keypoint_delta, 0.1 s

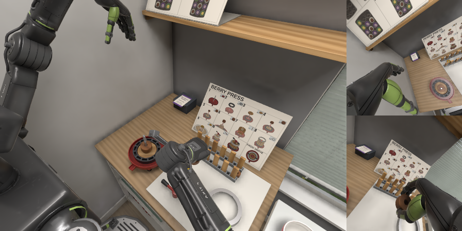R 62 556 362, 5 98 18, 73 -16 67, 38, tips 14 18 124, 23 70 125, 5 74 125, -10 43 56, -22 42 51. L -186 212 616, -10 97 -20, -49 -23 -84, 96, tips 15 12 123, 21 -106 124, 4 -106 125, -13 -107 122, -28 -104 102. Base. Camera 1651, -2 69 72, 100 2 0

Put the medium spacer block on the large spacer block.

R466482537510497505485503488t500517496i499495499m501491497r500500500l501500500 L499500500501500500501500500 B500500500
